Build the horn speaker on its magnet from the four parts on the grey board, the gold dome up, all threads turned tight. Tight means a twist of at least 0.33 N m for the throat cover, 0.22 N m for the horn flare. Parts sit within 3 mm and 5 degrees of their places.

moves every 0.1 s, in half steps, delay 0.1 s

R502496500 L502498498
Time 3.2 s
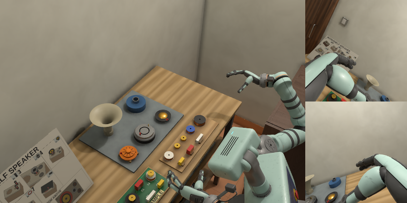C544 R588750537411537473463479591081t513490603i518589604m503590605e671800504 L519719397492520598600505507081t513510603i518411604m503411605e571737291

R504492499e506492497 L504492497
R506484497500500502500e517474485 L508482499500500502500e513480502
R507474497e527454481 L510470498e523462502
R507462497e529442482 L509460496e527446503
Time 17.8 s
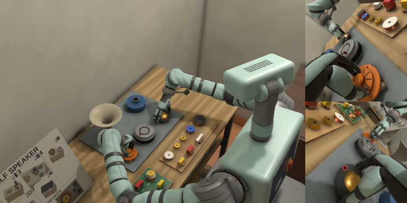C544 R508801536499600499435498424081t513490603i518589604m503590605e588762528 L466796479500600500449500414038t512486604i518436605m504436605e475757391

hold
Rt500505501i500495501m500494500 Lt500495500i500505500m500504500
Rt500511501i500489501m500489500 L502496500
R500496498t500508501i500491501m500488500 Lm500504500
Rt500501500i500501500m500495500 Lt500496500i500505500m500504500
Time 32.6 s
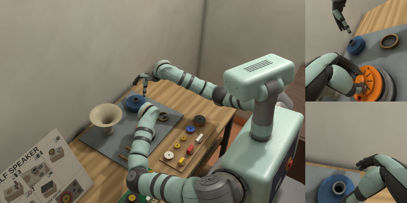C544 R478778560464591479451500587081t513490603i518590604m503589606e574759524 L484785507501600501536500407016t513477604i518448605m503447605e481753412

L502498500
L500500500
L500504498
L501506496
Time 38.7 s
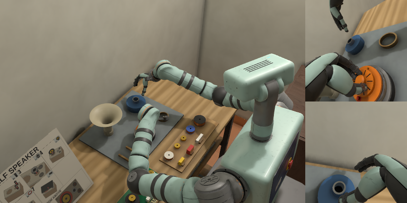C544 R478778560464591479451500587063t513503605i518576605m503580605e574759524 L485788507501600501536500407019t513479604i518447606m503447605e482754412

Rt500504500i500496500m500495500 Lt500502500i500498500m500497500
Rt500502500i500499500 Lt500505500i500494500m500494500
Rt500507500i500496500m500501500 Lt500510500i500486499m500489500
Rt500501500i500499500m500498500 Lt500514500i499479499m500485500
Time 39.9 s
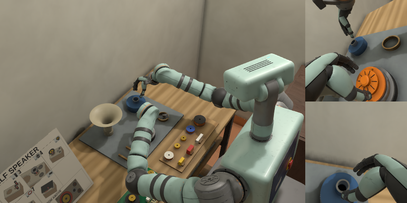C544 R476784559464591479451500587048t513509605i518570605m504570605e573759523 L483783505503600505540503408054t512494604i518428605m504427605e481753411

R485538486 L428508418551448460500
R490532488 L415518416559442454500
R497518494 L406522432563438454500
L398526454563438454500
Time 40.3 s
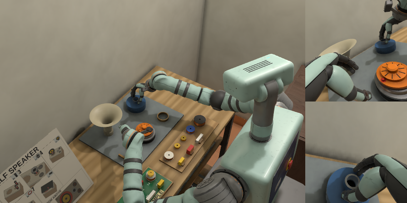C544 R473793557464591479451500587048t513509605i518570605m504570605e571761520 L467784490522585548575517436053t512494605i518428605m504428605e481767385

L396526479561440454500
L399526494557442459500
L420522499545454467500
L447516500530468478500
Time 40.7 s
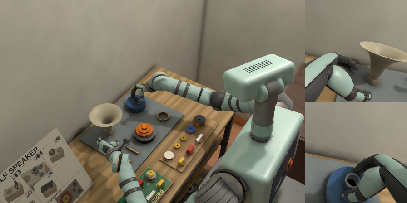C544 R473793558464591479451500587048t513509605i518570605m504570605e571761520 L444789488516548586598506479053t512494605i518428605m504428605e494780379

L471508499516482489500
hold
R502496498
hold
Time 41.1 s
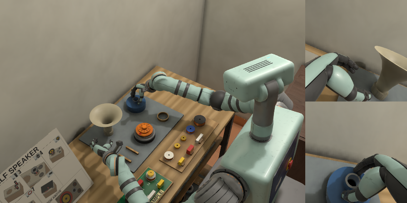C544 R473793557464591479451500587048t513509605i518570605m504570605e571761520 L439790488510538592599500490053t512494605i518428605m504428605e499783384

R502496498
hold
hold
L502496502
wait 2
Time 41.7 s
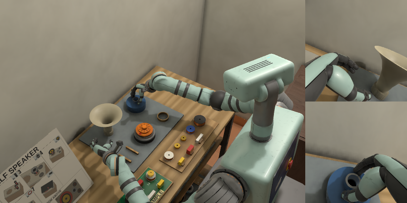C544 R473793557464591479451500587048t513509605i518570605m504570605e571761520 L439790488509538592600500490053t512494605i518428605m504428605e499783384

hold
Rt500505500i500495500m500495500
Rt500510500i500489500m500489500
Rt500512500i500488500m500488500
Rt500505500i500495500m500495500
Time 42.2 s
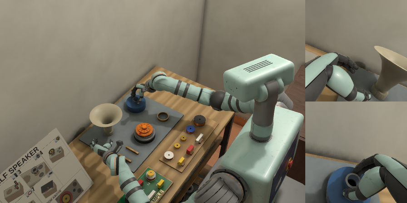C544 R473793557464591479451500587035t513515605i518563605m504563605e571761520 L439790488509538592600500490053t512494605i518428605m504428605e499783385

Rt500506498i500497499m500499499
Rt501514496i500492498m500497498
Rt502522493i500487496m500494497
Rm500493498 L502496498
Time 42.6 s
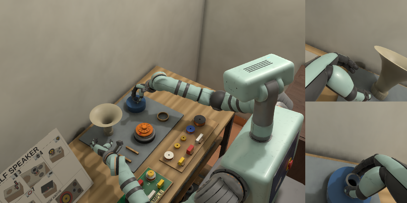C544 R473793557464591479451500587028t513519604i518560605m503561605e571761520 L439790488509538592600500490053t512494605i518428605m504428605e499783385

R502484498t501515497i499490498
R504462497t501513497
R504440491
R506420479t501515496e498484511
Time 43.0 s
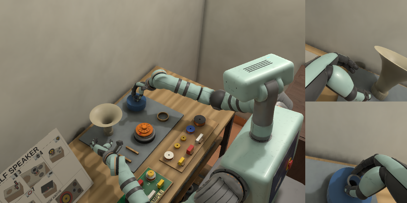C544 R473788557464591479451500587026t513520604i518557605m503560605e571761520 L439790488509538592600500490053t512494605i518428605m504428605e499783384

R510416455t501517495i500491497m501493498e501492506
R517430426502500498500t502519494i500489497m501492498
R520446403501500496500t502520494
R523460392501500496500t502521494i499488497m501490498
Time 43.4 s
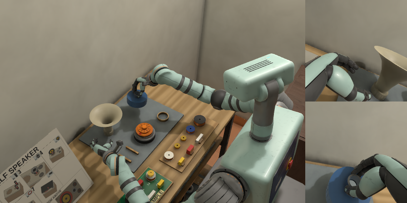C544 R476773545464591480451500587026t513520604i518557605m503560605e571761521 L439790488509538592600500490053t512494605i518428605m504428605e499783384

R524474388501500496500m501490497
R523488386501498496500
R522500388501498496500
R522508398501500496500e494530454
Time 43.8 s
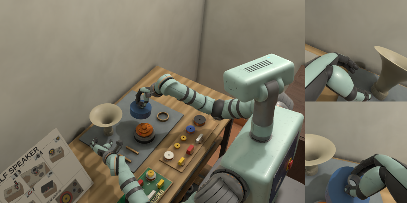C544 R481769521467592482451499587025t513521604i518557605m504560605e570768512 L439790488509538592600500490053t512494605i518428605m504428605e499783384

R517512419501500496500e500514478
R511518451e506504499
R508516476e507502503
R504508491
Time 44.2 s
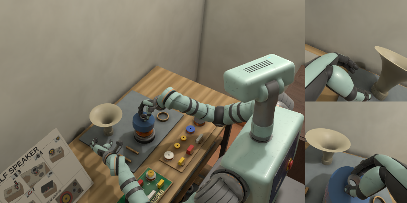C544 R484773506468593483451499587025t513520604i518557605m504560605e570772506 L439790488509538592600500490053t512494605i518428605m504428605e499783384

hold
hold
hold
R502496500501500496500
R500496498506500489500e482486499
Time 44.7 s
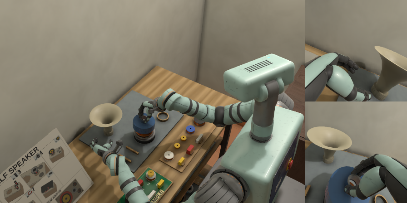C544 R484773506469593482451500587025t513520604i518557605m504560605e571773506 L439790488509538592600500490053t512494605i518428605m504428605e499783384

R497498496510500486500e481482506
R499502496
R502506500
R504506499
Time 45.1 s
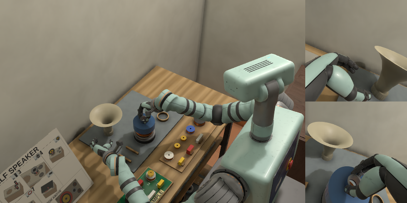C544 R483774506476596487451500587025t513520604i518557605m504560605e568771506 L439790488509538592600500490053t512494605i518428605m504428605e499783385

R504506499
R502506500
R502506500
R502508500
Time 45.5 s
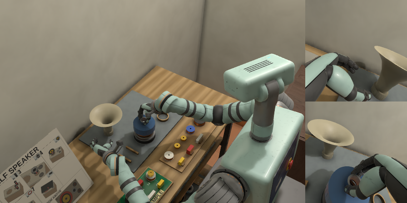C544 R483777506476596487451500587025t513520604i518557605m504560605e569771507 L439790488509538592600500490053t512494605i518428605m504428605e499783384

R502508500
R504506499
R504506499
R502506500
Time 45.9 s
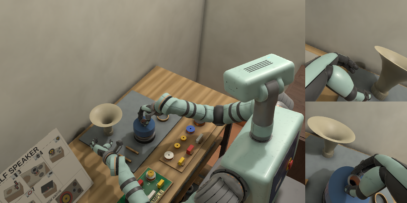C544 R483779506476596487451500587025t513520604i518557605m504560605e570772507 L439790488509538592600500490053t512494605i518428605m504428605e499783384

R502506498
R502506498
R502506500
R502508500
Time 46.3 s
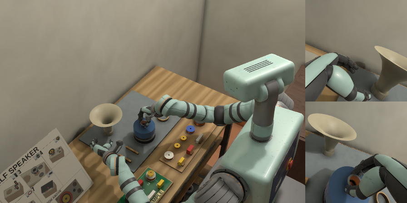C544 R483782506476596487451500587025t513520604i518557605m504560605e571773507 L439790488509538592600500490053t512494605i518428605m504428605e499783384

R504506499
hold
hold
R502496500
hold
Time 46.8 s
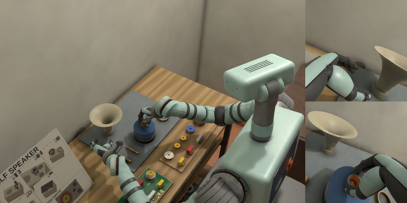C544 R483783506476596487451500587025t513520604i518557605m504560605e572773507 L439790488509538592600500490053t512494605i518428605m504428605e499783384

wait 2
Rt502519495i499489497
Rt501509498i499495499m500496499
Rt500499500i500501500m500501500
Ri500501500
Rt500499500i500502500m500502500
Rt500499500i500502500m500502500
Rt500497500i500504500m500504500
Rt500490500i500510500m500509500
Rt500486500i500515500m500513500
Rt500487500i500513500
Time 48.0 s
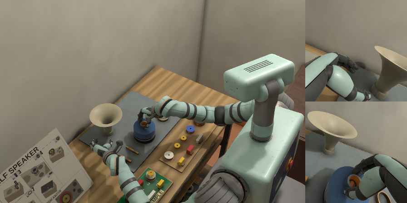C544 R483783506476596487451500587037t513515604i518563605m503566606e572773507 L439790488509538592600500490053t512494605i518428605m504428605e499783384

hold
Ri499503500
hold
R522494508498488488500
